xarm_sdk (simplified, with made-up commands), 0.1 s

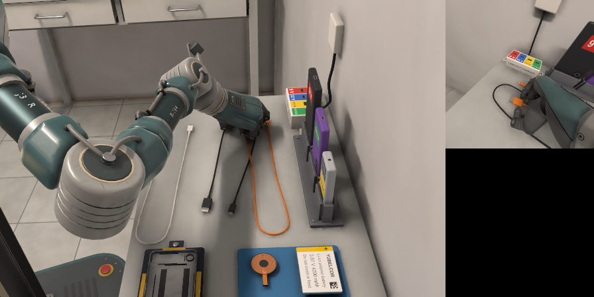R 526 -130 -3, 11 36 -93, 96 -28 0, 13, tips 17 27 107, 17 67 108, 6 43 75, -10 40 66, -21 39 59. Base. Camera 253 -896 597, 22 75 -63, 94 -33 -6
arm.set_servo_cartesian([526.2, -130.4, -3.4, 179.8, -22.2, 73.9])
arm.set_gripper_position(118)
arm.move_thumb(17.4, 26.7, 106.5)
arm.move_index(17.3, 66.8, 107.5)
arm.move_middle(6.4, 43.3, 74.6)
arm.move_ring(-9.6, 40.2, 66.1)
arm.move_little(-20.9, 39.4, 59.4)
base.move(0.0, 0.0, 0.0)

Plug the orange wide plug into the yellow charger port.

arm.set_servo_cartesian([526.1, -130.3, -5.9, 179.8, -22.2, 73.9])
arm.set_gripper_position(82)
arm.move_thumb(17.4, 31.7, 106.5)
arm.move_index(18.3, 61.8, 107.6)
arm.move_middle(6.3, 43.3, 74.8)
arm.move_ring(-9.7, 40.2, 66.3)
arm.move_little(-21.1, 39.7, 59.2)
base.move(-0.2, -0.1, 0.0)
